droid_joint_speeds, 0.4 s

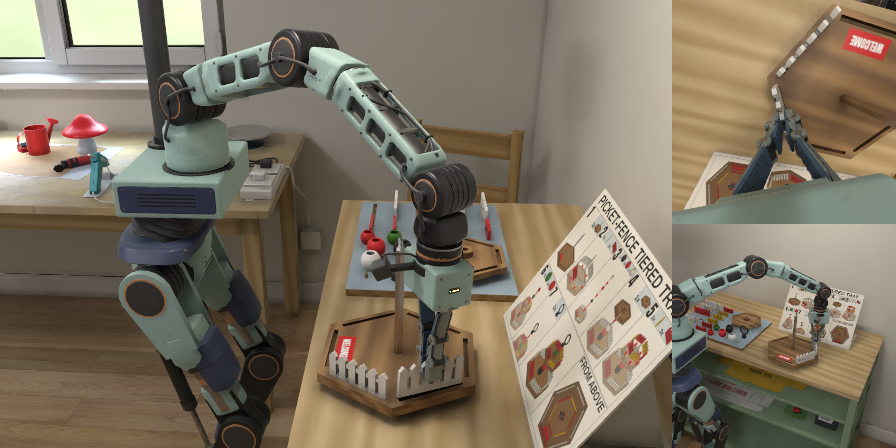R joints 39 66 -12 52 11 64 104, 501 -473 81, -2 -2 -100, -44 90 0, 6. Torso joints 398. Base. Camera 446 -1336 701, -9 91 -41, 100 9 -2

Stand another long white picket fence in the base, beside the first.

[-0.01, 0.02, 0.00, 0.00, 0.00, -0.02, 0.01, 1.00, 0.000, 0.000, 0.000, 0.000]
